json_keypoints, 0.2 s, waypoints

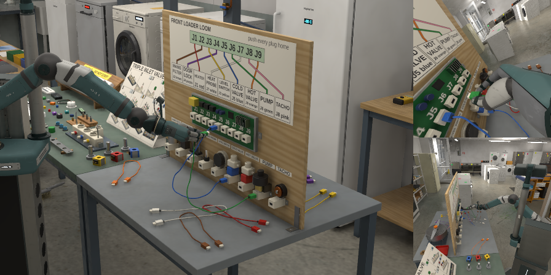R 110 804 259, -52 80 -31, 85 50 -15, 5, tips 17 31 125, 18 58 126, 7 45 63. Base. Camera 2246 825 995, -94 0 -33, 0 100 -1
{"arm": {"points": [172.6, 708.2, 296.0, 99.4, 797.3, 260.5, 121.1, 810.0, 256.6], "thumb": [17.0, 31.0, 124.8], "index": [17.6, 58.0, 126.2], "middle": [6.7, 45.0, 63.0]}, "base": [0.0, 0.0, 0.000]}

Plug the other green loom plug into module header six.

{"arm": {"points": [149.2, 742.8, 292.8, 75.5, 830.5, 255.5, 92.3, 841.0, 252.5], "thumb": [18.7, 52.0, 117.8], "index": [19.3, 38.3, 118.2]}}
